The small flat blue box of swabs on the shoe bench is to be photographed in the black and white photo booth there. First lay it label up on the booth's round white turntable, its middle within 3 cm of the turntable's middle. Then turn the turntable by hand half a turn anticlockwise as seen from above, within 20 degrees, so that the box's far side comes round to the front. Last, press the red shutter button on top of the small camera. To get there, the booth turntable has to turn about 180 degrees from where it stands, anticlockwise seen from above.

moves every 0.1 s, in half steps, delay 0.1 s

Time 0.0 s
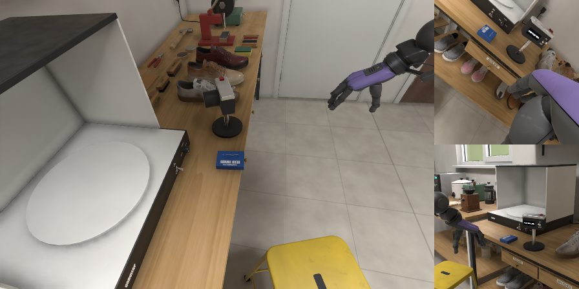C546 R594609383500600499402500520093t515490622i521603619m504605623r487605619l472601598e644552317

hold
Rt500498500i500502499
Rt500491498i500510495m500506497r500503499
Rt499483493i500522486m500511493r500507496l499506496
Rt500478487i500522483m500518488r500519488l498513490
Rt500482485i500516485m500517486r500520485l497519482
Rt500490491r500516487l497516482
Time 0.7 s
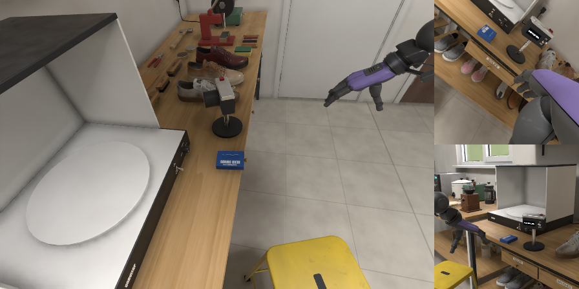C546 R594609383500600499402500520093t515470613i521626604m504620613r487619612l470611592e644552317

Rt501496496m500509492r500506493
Rt500499498r500505495
Ri500498501m500501499r500501499l501499501
R496506483t500508505i500490509m500490509r500490509l503492510
R486514458502498500500t500510509i500488510m500488510r500488510l503491510
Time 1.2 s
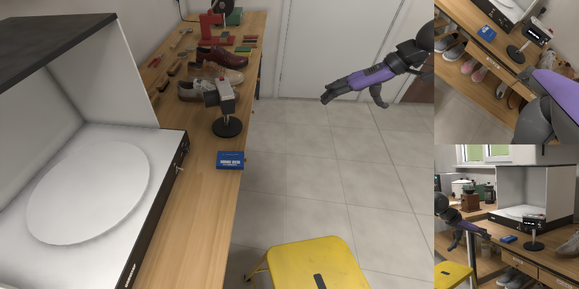C546 R594609383500600499402500520093t515463605i521629600m504630604r487630601l468623578e644552317

R477524425504496500500t500512509i500488510m500488510r500487510l502492509
R473526407504494500500t500510506i500488509m500488509r500489508l501492508
R472528393502494500500t500511506i500490507m500495504r500495503l501493507
R471526387502494500500t500509504i500494504m500495503r500495503l501496503
R473524389500492500500t500504503i500498501l500497503
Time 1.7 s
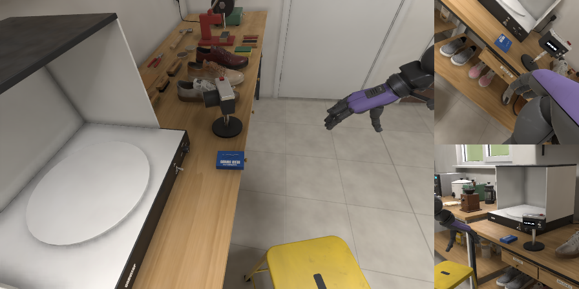C546 R588614363500600502401500516093t515481619i521610615m504614618r487613615l471609593e643558300

R476520395498492500500t500510502i500492502m500493502
R480516416498492502500t500497497i500499500m500499501l500498501
R485512430496494502500t500497497
R490508457498496500500t500502500i500501500m501500500
R496502482t500518504i500493502m500495501
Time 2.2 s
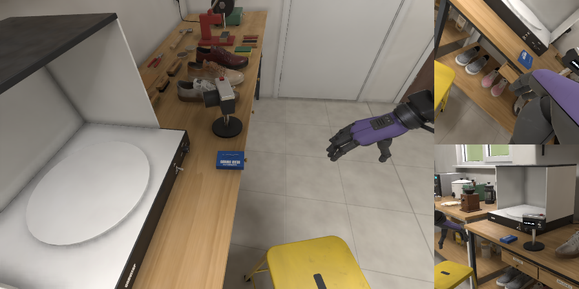C546 R583618341500600500401500510093t515484618i521608616m504610620r487611617l472606595e645561280

Rt500501501i500501500m500499500
Rt500494498i500504499m500502499
hold
B501500500
Rt500498500 B506500500
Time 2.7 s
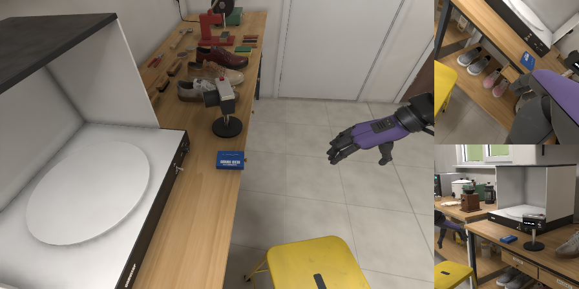C546 R583619339500600500400500510093t515486619i521609616m504610620r487611617l472606595e645561278

B517500500
B529500500
B541500500
B551500499
B559500499
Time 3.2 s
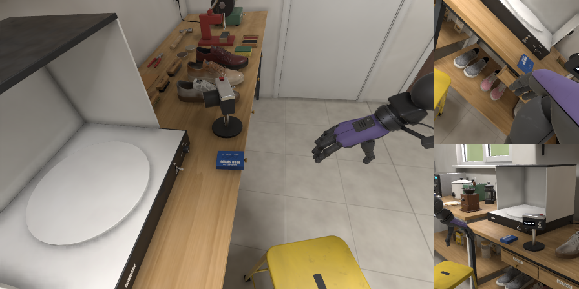C546 R571619342500600500400500510093t515485619i521609616m504610619r487611617l472606595e636561280

B565500499
B570500500
B573501500
B573501499
B570500499
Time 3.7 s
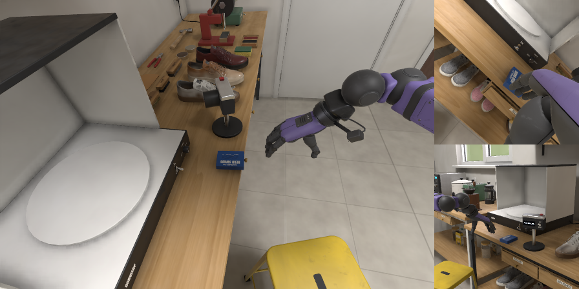C546 R538619349500600500400500510093t515485619i521609616m504610619r487611617l472606595e604561287

B566500499
B560500500
B553500500
B543500500
B532501499
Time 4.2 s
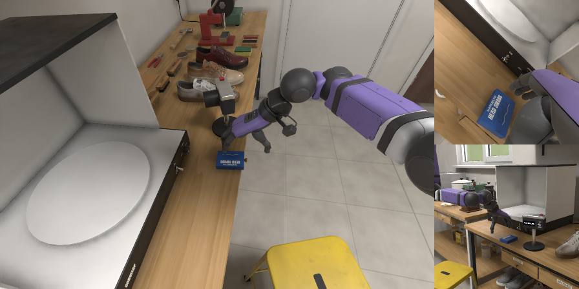C546 R508618355500600500401500510093t515485619i521609616m504610619r487611617l472606595e572561294

B521500499
hold
hold
hold
hold
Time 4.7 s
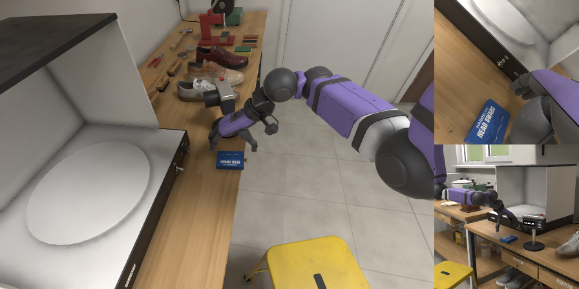C546 R501619357500600500401500510093t515485619i521609616m504610619r487611617l472606595e563561296

hold
hold
R491518505t500503501i500498501m500501500r500498501l500498501
R485538513t500508502i500496502m500499500
R481554514500498500500t500502501i500498501m500501500l500499501
R485556513t500505501i500497501m500499500
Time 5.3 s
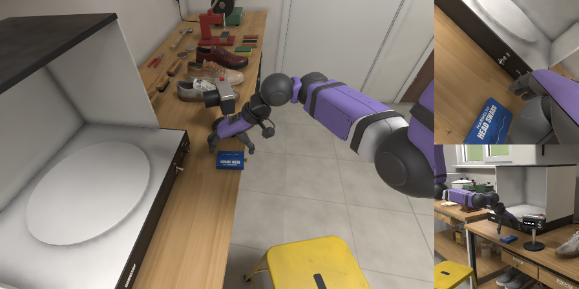C546 R499623358500600500401500510093t515489621i521606617m504610619r487609617l472605596e563561296

R491554505t500509502i500495501m500497501
R498546502t500499501i500497502m500498502r500498502l500497502
R500536502t500498500m500497502r500496502l500496503
R498526502t500493498i500499501m500497502r500494501l500496503
R500514500i500498501m500495502
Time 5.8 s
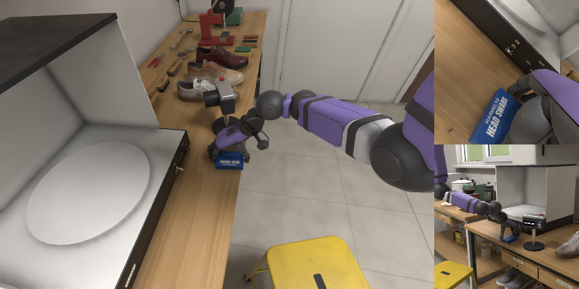C546 R497635359500600500400500509093t515491622i521603619m504607621r488606619l472602598e562561298

Rr500498500
Rt500502501m500501500
Rt501509503i500497501m499500500r500497500l500497502
Rt501514503i500494501m500498500r500496500
Rt501514503i500493502m500496501r500496500
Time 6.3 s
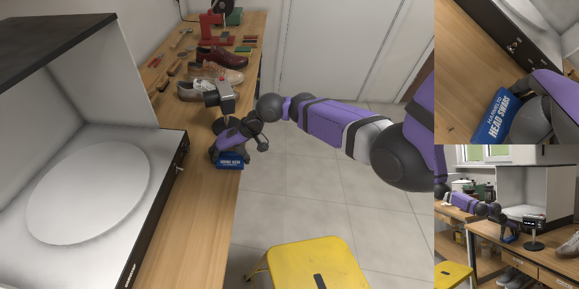C546 R497636359500600500400500510093t515490622i521600620m504605623r488602619l472599600e562561298

Rt500513502i500493502m500495501r500497500l500498501
Rt500511501i500493502
Ri500491502r500498500l500498501
Rt500511501m500499500r500498500
Rm500498500r500497501
Rt500512501i499492502
hold
R498490500m500500499r500499500
R496470500
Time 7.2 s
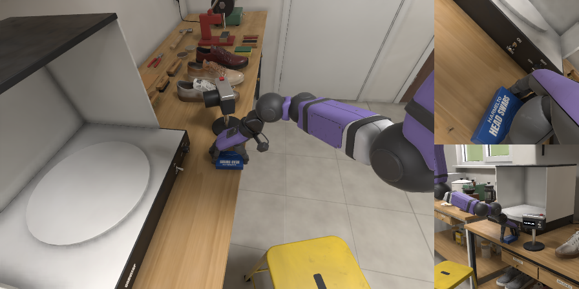C546 R497636359500600500400500510087t515496623i521598621m504598624r488597620l472595602e562561298

R482446496
R463430488
R439422482
R426416477500502500500
R416420476
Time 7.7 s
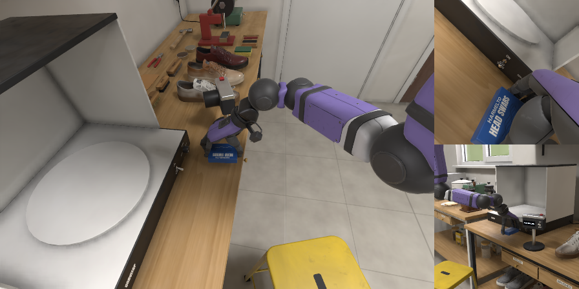C546 R491623357500600500400500510088t515495623i521598621m504598623r488597620l472595602e561561298

R406428471498502502500
R398446470498502502500
R391466467
R387486465500502500500
R383496465
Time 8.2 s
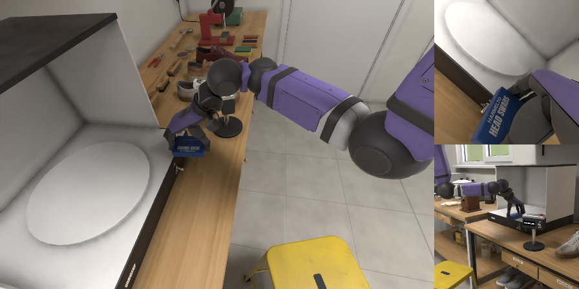C546 R467607350500600500401500512088t514495623i521598621m504598623r488597620l472595602e555560304

R383502467500502502500
R385504467500502502500
R387504467
R385502467
R387502467502502502500
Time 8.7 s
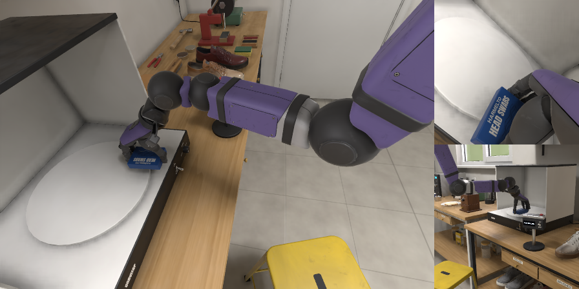C546 R438608342500600499401501513088t514495623i521598621m504598623r488597620l472595602e540557308

R391502467
R398502470500502500500
R406502475500502500500
R418504478
R432510479
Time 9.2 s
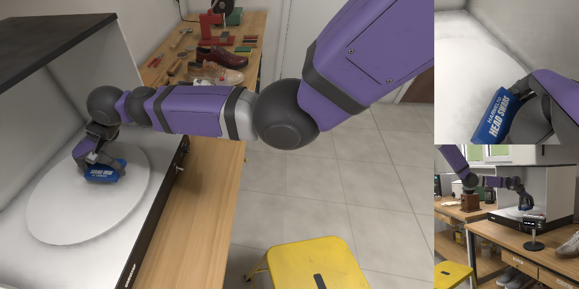C546 R412608334501600500401501515088t514495623i521598621m504598623r488597620l472595602e518547310

R445518485
R461526488
R476530494
R488526497
R494516497t502512501i500493502m500500501r500498500
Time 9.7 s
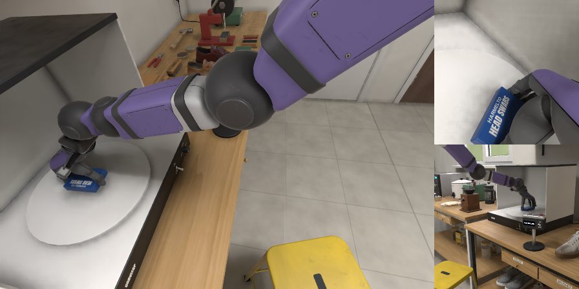C546 R399613330500600500401500515088t514495623i521598621m504598623r488597620l472595602e504537310

R500508500
hold
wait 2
Rt500509501i500495501
Rt500503501i500498501
Rt500499500i500501500m500501500r500501500l500501500
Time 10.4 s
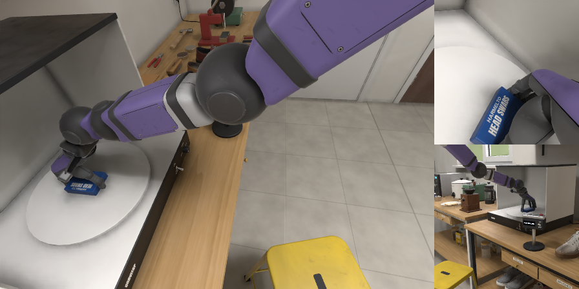C546 R399615330500600500401500515088t516495623i521598621m504598624r488596619l472595602e502536311

Rt500498500i500502499m500503500r500503500l500502499
Rt500498500i500503499m500503500r500504500l500503499
hold
Rm500501500r500501500
Rm500501500
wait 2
R500474500t500495497i500506497m500506498r500508498l500506496
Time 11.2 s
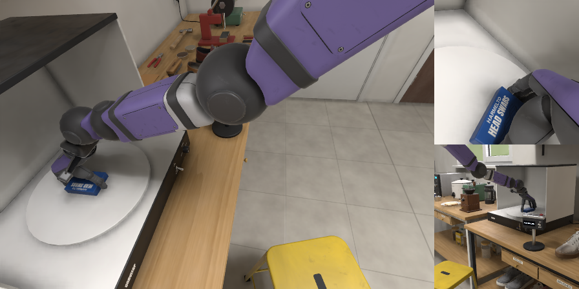C546 R399615330500600500401500515093t516492623i521601620m504602624r487600619l471598601e502536311

R501450494t500494497i500506497m500506497
R512450463500498496500t499496498m500505498r500507498l500506496
R525472426499494492500r500504499
R536494399499490488500
R536504393499488486500r500501500
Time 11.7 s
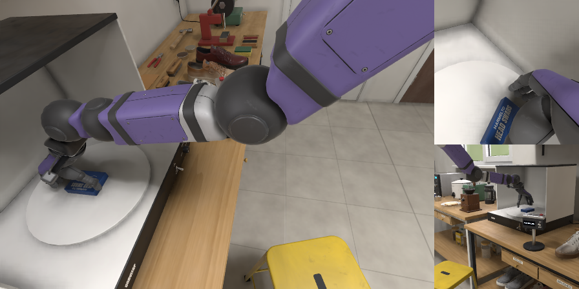C546 R402607320503600500401503512093t515487620i521607617m504608621r487609617l471605596e508541307

R534510395499490486500
R531512407497490488500t500499500
R525522430
R517532453499494494500
R508538475
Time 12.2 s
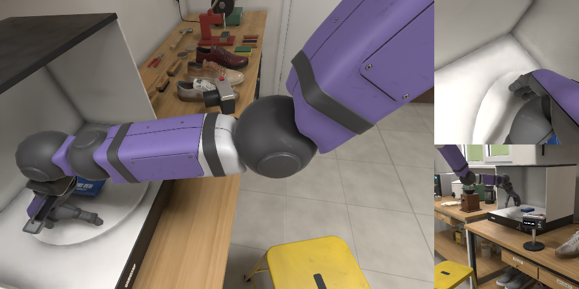C546 R410610299512599499401512505093t515486620i521607617m504609621r487610617l471605596e513546297

R501532492
R500520500
Rm501500500
hold
Rm501497501
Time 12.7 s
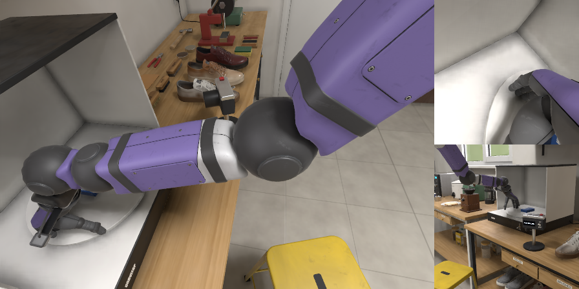C546 R410615297512599500401512504093t515486620i521607617m503612620r487610617l471605596e513546296

Rm501496501
R514510499m501495501
R526510499498502496500
R544510498498504496500m501495502
R558510500499506494500
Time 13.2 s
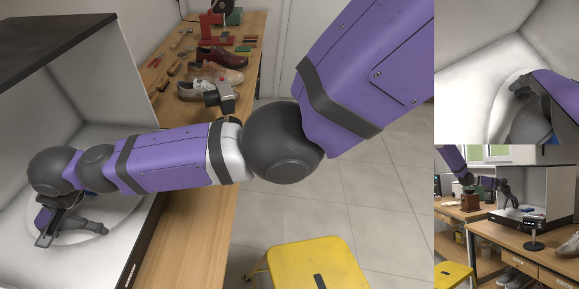C546 R412615296511599499401511504093t515486620i521607617m504610620r487610617l471605596e515547296

R572510507501508494500m500495502
R583512518501510494500
R589512533499510494500m498495502
R588512549499512494500
R582512564499514494500
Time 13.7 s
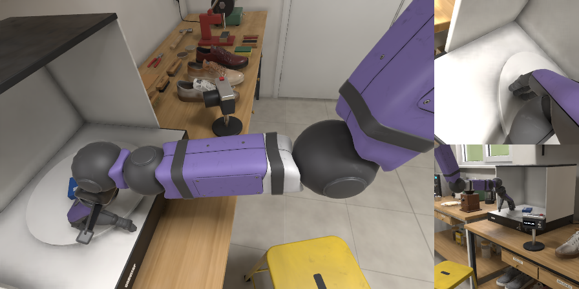C546 R429614300511599499401511511093t515486620i521607617m507607621r487610617l471605596e532555295

R573514573499514494500m497499501
R558514584499512492500m496501500
R544514591499512492500
R529514597499512492500m497504500
R513514598499512492500m498505500
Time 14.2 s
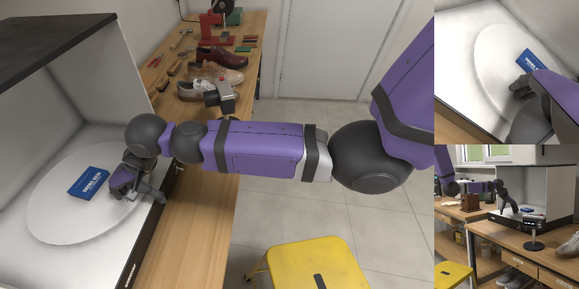C546 R443614319510599498403511521093t515486620i521607617m504604622r487610617l471605596e545559298

R495512596499512492500m498506499
R479512592497512494500m500506499
R464512587497512494500m501506499
R448512579499510494500m501505500
R439510567499510494500m502502501
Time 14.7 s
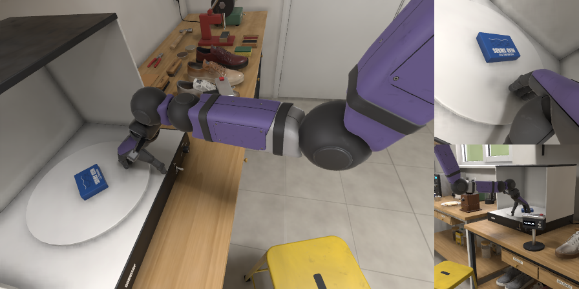C546 R437615342511599496406511531093t515486620i521607617m501611620r487610617l471605596e537556305

R437510552499510494500
R440508538498510496500m502495502
R447508527498508496500m501492502
R458508518498506496500m500491502
R467510511498506496500m498492502
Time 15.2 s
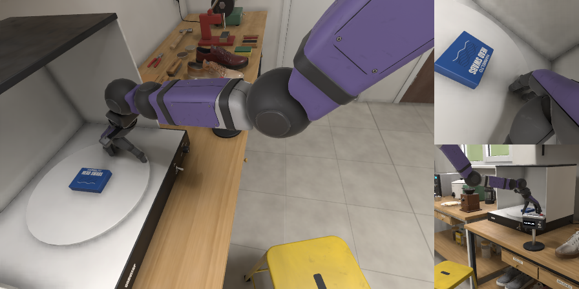C546 R421615352511599496408512537093t515486620i521607617m507614620r487610617l471605596e519547314

R479510506m497493502
R494510503
Rm497495502
Rm497497501
hold
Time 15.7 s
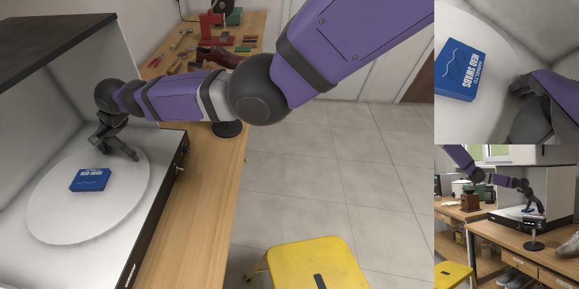C546 R416615353511599496408511539093t515486620i521607617m505607621r487610617l471605596e512542316

R508508501m497498501
R510492501m497499501
R514474501
R532456505500504502500m500501500
R555448509503508508500m502502499
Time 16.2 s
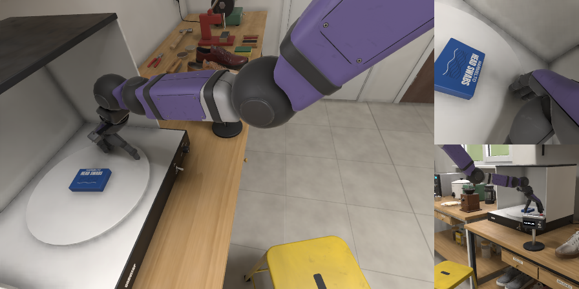C546 R418611353512599495409513539093t515486620i521607617m502606622r487610617l471605596e513543316

R585448510507512511500m502503499
R595444511509512513500
R599442512509512515500
R603444516509512515500
R601444520509512515500
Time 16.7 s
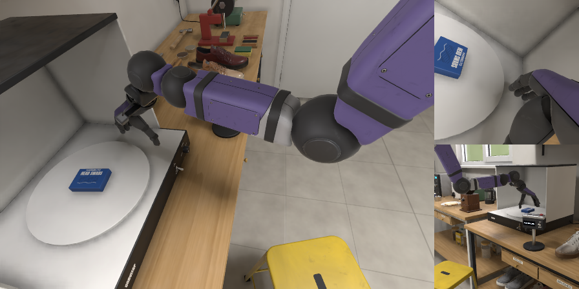C546 R439597357500600501412500548093t515486620i521607617m504609621r487610617l471605596e535555308

R598446527509512515500
R595450539509514513500
R589456553507514513500
R580464570505514509500
R572472585504514504500
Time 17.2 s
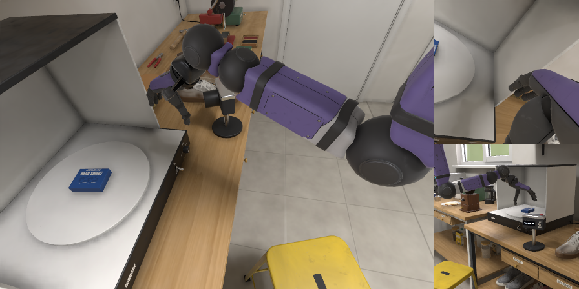C546 R461585366489599508419486557093t515486620i521607617m504609621r487610617l471605596e554560301

R557478594504514502500
R553484599504512502500
R549488601502512502500
R548488603502512502500
R546488603502512502500
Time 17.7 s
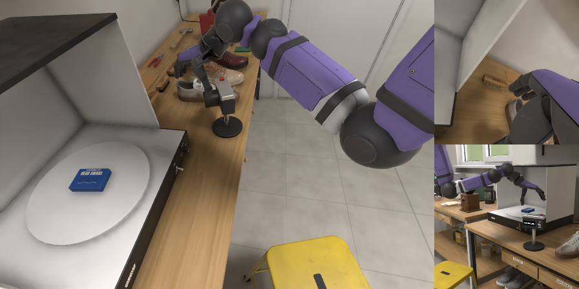C546 R475580390487598512426483565093t515486620i521607617m504609621r487610617l471605596e554559308

R547490601502512502500
R543490595502512502500
R540492584502512502500
R531494571504510502500
R522500560
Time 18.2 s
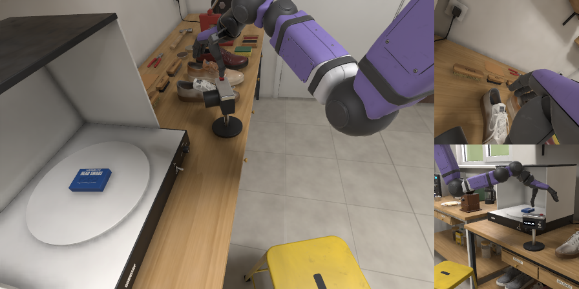C546 R486578414486598514434480572093t515486620i521607617m504609621r487610617l471605596e552556321

R508510543502504500500
R499514530
R495512512
R499504506
hold
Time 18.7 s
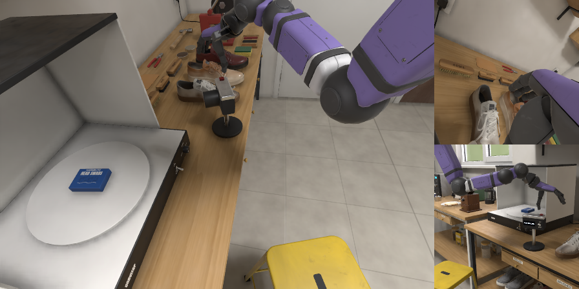C546 R487580422486598516436479574093t515486620i521607617m504609621r487610617l471605596e551554327

hold
hold
R491512511
R486524521
R486528519
R495526508
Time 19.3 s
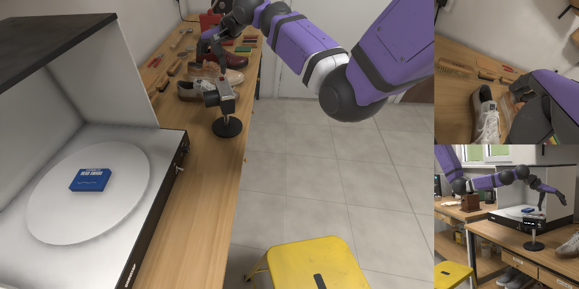C546 R486582424486598516436479574093t515486620i521607617m504609621r487610617l471605596e550553328

R500524500
R502520500
R500512500
R500510498t500501500
hold
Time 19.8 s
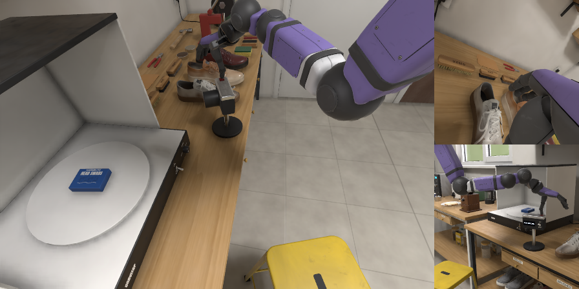C546 R485586425487598516436479574093t515485620i521607617m504609621r487610617l471605596e550553328

hold
R502480496
R505452492
R520432476t500501500
R538434455
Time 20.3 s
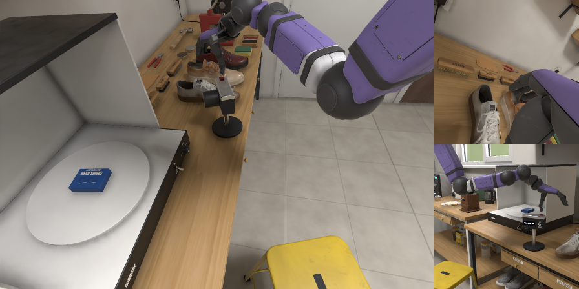C546 R486581424487598516436479574093t515486620i521607617m504609621r487610617l471605596e550553328

R554450439t500499500
R556462435t500499500
R550474441
R541482452
R523490474
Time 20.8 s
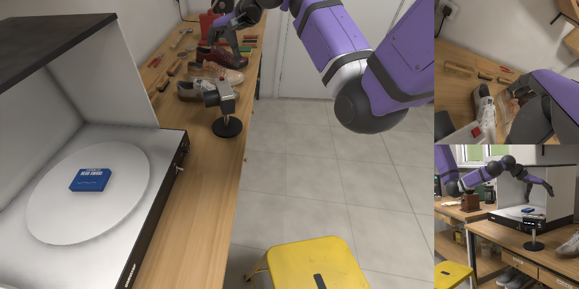C546 R498570410486598517436478574093t515486620i521607617m504609621r487610617l471605596e556556322

hold
R500500500
hold
hold
hold
